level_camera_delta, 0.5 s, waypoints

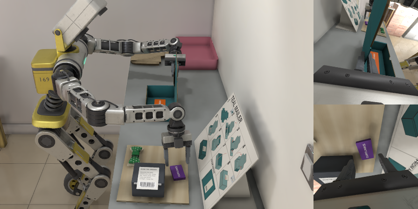R 83 929 1058, 5 97 -26, 98 0 18, 73. L 97 837 1638, -3 42 -91, -100 0 4, 9. Base. Camera 1001, 0 53 85, 100 0 0

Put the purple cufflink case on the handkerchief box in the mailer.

R502525503500500500500 L500500500500500500501 B500500500
